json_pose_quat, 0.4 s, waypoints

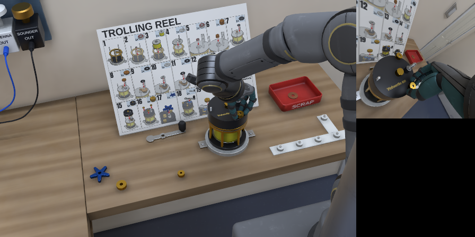R 448 75 962, 0 0 -100, 46 -89 0, 17, tips 12 24 104, 20 53 106, 5 53 105. Base. Camera -220 350 1658, 70 -13 -70, -23 -97 -6
{"arm": {"position": [0.448, 0.075, 0.962], "rotation": [0.002, -0.972, -0.235, -0.001], "gripper": 0.017, "thumb": [0.012, 0.024, 0.104], "index": [0.020, 0.053, 0.106], "middle": [0.005, 0.053, 0.105]}, "base": [0.000, 0.000, 0.000]}

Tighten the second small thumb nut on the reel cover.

{"arm": {"position": [0.446, 0.075, 0.961], "rotation": [0.001, -0.776, -0.631, 0.001], "gripper": 0.021, "thumb": [0.012, 0.022, 0.104], "index": [0.020, 0.056, 0.105], "middle": [0.005, 0.055, 0.105]}}
